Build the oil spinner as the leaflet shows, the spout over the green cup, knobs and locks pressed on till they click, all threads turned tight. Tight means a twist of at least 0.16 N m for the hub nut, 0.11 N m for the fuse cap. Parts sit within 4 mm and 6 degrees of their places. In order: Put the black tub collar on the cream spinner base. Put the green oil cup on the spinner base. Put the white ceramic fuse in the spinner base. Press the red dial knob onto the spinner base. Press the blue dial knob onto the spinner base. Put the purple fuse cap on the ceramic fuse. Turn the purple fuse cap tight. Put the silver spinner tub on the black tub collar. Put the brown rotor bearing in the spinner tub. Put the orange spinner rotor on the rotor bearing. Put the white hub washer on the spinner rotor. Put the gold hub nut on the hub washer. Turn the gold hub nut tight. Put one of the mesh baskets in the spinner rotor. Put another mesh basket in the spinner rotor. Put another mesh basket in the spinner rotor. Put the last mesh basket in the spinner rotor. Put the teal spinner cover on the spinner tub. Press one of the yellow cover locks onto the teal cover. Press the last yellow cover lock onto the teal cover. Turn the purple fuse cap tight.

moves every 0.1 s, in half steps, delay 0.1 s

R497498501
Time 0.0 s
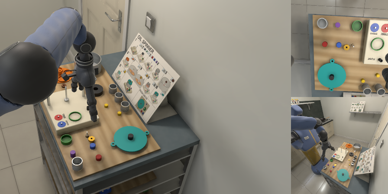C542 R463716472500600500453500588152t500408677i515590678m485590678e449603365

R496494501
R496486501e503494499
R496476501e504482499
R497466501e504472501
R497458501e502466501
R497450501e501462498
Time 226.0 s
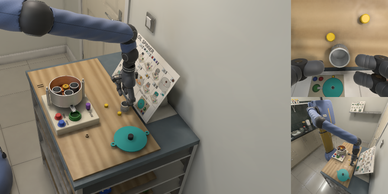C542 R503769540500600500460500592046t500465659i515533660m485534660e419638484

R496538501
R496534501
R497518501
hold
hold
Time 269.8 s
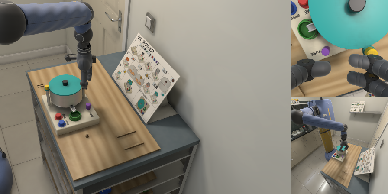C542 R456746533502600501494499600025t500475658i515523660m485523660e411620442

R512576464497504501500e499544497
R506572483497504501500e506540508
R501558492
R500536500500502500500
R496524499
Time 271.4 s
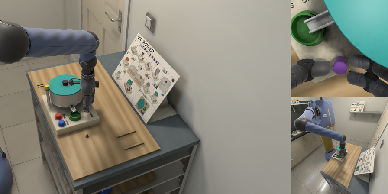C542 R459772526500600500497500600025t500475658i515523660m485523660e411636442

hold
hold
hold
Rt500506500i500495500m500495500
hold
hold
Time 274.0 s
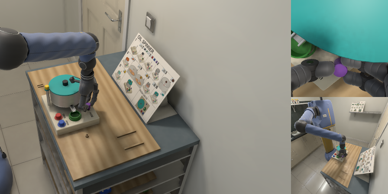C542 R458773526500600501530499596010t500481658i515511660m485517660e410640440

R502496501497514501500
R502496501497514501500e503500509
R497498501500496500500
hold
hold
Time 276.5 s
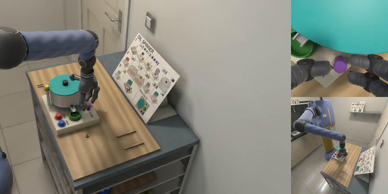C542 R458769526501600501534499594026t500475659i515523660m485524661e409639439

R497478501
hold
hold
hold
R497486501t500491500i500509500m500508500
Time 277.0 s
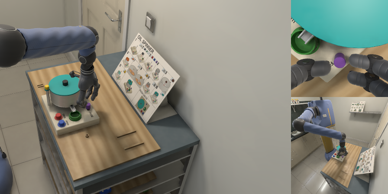C542 R458766526500600501534499594026t500475659i515523660m485524661e409637438

R497472501t500487504i500517508m500516508
R499450504t500483513i500518515m500517515
R497432503t500476517i500523515m500523515
R497410503t500473512i500525509m500525509
R492400504t500473505i500528504m500528503
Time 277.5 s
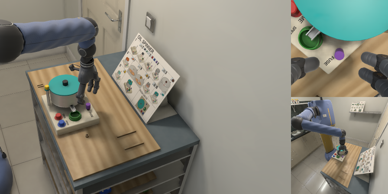C542 R458754526501600501534499594078t500450674i515550676m485549677e409632437

R485394506t500472501i500528501m500527501
R475400506497500501500t500475501i500522501m500528500e493438496
R464404507t500485500i500517499e492410506
R453412509t500490499i500510499e486384510
R439420511t500495499e480380508
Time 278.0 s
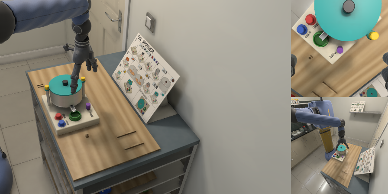C542 R452728527501600500534499594152t500412678i515588678m485590678e406615434

R427436509e479416499
R421450509
R422462507499500504500
R432474509e490468499
R444484509e490456511
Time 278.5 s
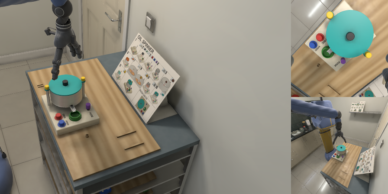C542 R433714529501600500534500594152t500408677i515591678m485591678e401595432

R461488510497500501500e494468511
R473492506e497492501
R486496504
hold
hold
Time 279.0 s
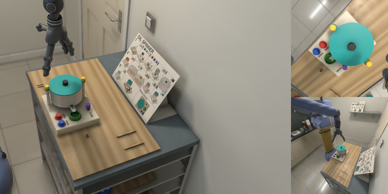C542 R426713530500600499534501594152t500408677i515591678m485591678e399588434

hold
hold
hold
hold
R497498503
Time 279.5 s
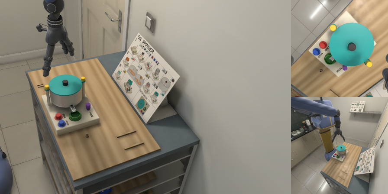C542 R426713530500600499534501594152t500408677i515591678m485591678e399588434

hold
hold
hold
hold
hold
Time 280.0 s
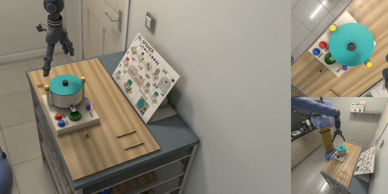C542 R426713530500600499534501594152t500408677i515591678m485591678e400588434

hold
hold
hold
hold
hold
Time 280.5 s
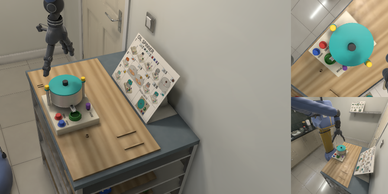C542 R426713530500600499534501594152t500408677i515591678m485591678e400588434

done
